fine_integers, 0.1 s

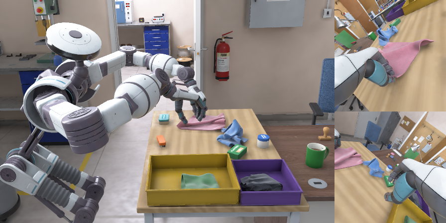R 689 -150 191, 19 6 -98, 94 27 20, 42, tips 21 27 153, 30 89 155, 6 89 154. L 749 309 24, 2 -2 -100, -65 76 -3, 0, tips 22 -45 154, 30 -65 155, 6 -64 154. Base. Camera 621 -1490 757, -3 93 -37, 100 2 -3
68935,-14983,19084,18101,24114,2474,4176,2091,2693,15322,2969,8926,15452,580,8892,15430,74899,30932,2398,-10838,29352,-355,0,2159,-4493,15404,2975,-6527,15498,580,-6401,15400,0,0,0

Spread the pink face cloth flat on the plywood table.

68733,-14422,19002,18041,24223,2367,4169,2104,2665,15324,2965,8878,15449,583,8898,15426,74912,30971,2475,-10843,29339,-354,0,2456,-7713,14118,2878,-4514,14580,646,-5615,15003,-8,3,1
